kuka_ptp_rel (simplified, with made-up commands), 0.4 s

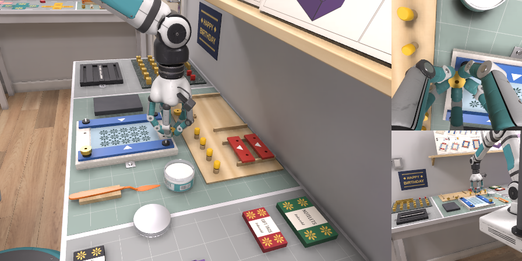R joints 15 18 103 -1 58 -133, 557 -138 58, 0 -1 -100, -47 88 -1, 20, tips 0 -18 145, 17 -6 145, 11 15 145, -10 14 145, -17 -6 145. Torso joints 505. Base. Camera 230 -668 462, 51 66 -55, 81 -58 6

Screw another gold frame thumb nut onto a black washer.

PTP_REL {A1 0.97, A2 -1.43, A3 2.71, A4 0.37, A5 -1.21, A6 -28.16}
GRIP(5.3)
